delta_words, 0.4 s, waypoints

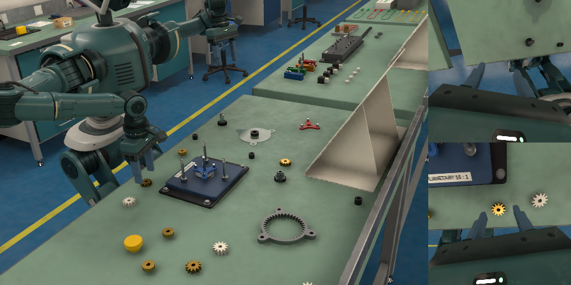R -233 627 1037, 1 100 0, -36 1 -93, 57. L 17 479 1556, 13 98 -16, -78 0 -62, 61. Base. Camera 669, -3 46 89, 100 6 0

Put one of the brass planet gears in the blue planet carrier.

R left 1 down 22 away 4 cw 1 close 10 L right 0 tipaway 0 B500500500
